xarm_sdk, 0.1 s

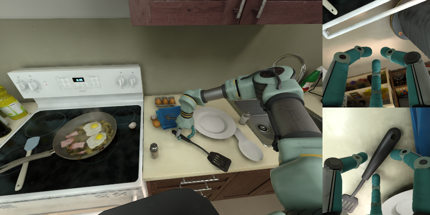R 496 -251 78, -4 5 -100, 56 -83 -6, 52, tips 0 -27 147, 33 19 146, -33 18 147. L 299 381 286, 0 0 -100, 0 -100 0, 20, tips 0 18 147, 15 -9 147, -15 -9 147. Base. Head -15 40. Camera 108 -22 648, 74 -20 -65, -27 -96 0
right.set_servo_cartesian([495.8, -251.3, 78.5, -176.6, 0.2, 34.2])
right.set_gripper_position(309)
right.move_thumb(0.0, -26.6, 146.6)
right.move_index(32.5, 18.6, 146.5)
right.move_middle(-32.6, 18.3, 146.7)
left.set_servo_cartesian([299.3, 380.7, 286.1, 179.9, -0.1, 0.0])
left.set_gripper_position(117)
left.move_thumb(0.0, 17.8, 146.7)
left.move_index(15.3, -8.8, 146.6)
left.move_middle(-15.4, -8.9, 146.7)
base.move(0.0, 0.0, 0.0)
head.move(-15.5, 40.0)

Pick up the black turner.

right.set_servo_cartesian([494.1, -249.9, 70.3, -176.7, 0.1, 34.2])
right.set_gripper_position(308)
right.move_index(32.6, 18.7, 146.4)
right.move_middle(-32.7, 18.4, 146.7)
left.set_servo_cartesian([299.1, 380.8, 286.1, 179.9, -0.1, 0.0])
left.set_gripper_position(116)
left.move_thumb(0.0, 17.3, 146.1)
left.move_index(15.3, -8.7, 147.0)
left.move_middle(-15.4, -8.7, 147.1)
head.move(-15.5, 39.9)
